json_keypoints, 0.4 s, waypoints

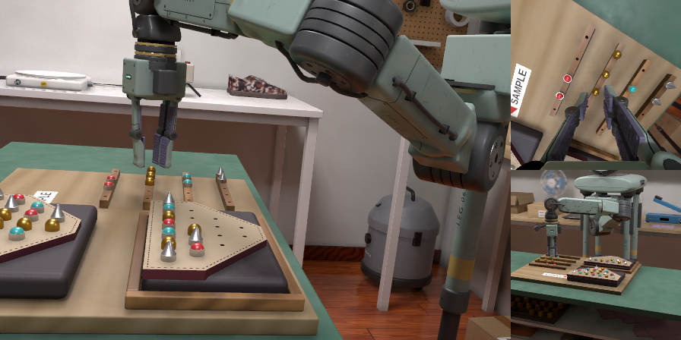R 690 -96 79, 0 0 -100, -88 -47 0, 26. Camera 671 789 258, -16 -96 -21, -99 15 9
{"arm": {"points": [690.6, -95.6, 198.6, 711.0, -84.8, 78.6, 670.0, -106.4, 78.7]}}

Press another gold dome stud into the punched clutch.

{"arm": {"points": [690.6, -95.2, 193.7, 711.1, -84.5, 73.7, 670.0, -106.0, 73.7]}}
